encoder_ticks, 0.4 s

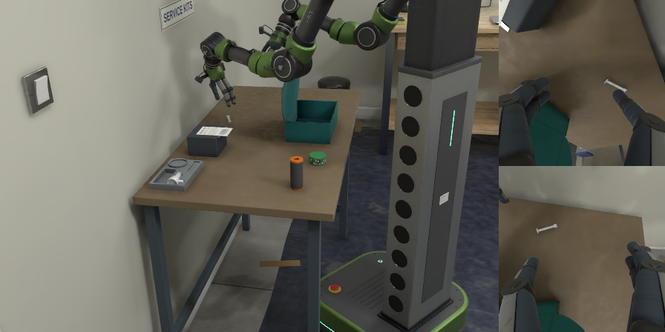R joints -15 27 81 37 -96 54, 681 11 1025, 54 20 -82, 65 -71 26, 126, tips 0 -75 146, 12 74 147, -12 74 147. L joints 10 21 78 22 -68 164, 637 251 934, -10 -22 -97, 99 -15 -7, 94, tips 0 56 146, 12 -55 146, -12 -55 147. Torso joints 735. Base. Camera -1013 1410 1596, 72 -55 -43, -62 -78 -4
1882,2353,2970,2464,958,2665,126,0,-75,146,12,74,147,-12,74,147,2160,2289,2935,2301,1272,3919,94,0,56,146,12,-55,146,-12,-55,147,735,0,0,2048

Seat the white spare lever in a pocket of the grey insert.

1882,2351,2964,2463,966,2660,126,0,-75,146,12,74,147,-12,74,147,2161,2289,2926,2303,1281,3914,94,0,56,146,12,-55,147,-12,-55,147,692,0,0,2048
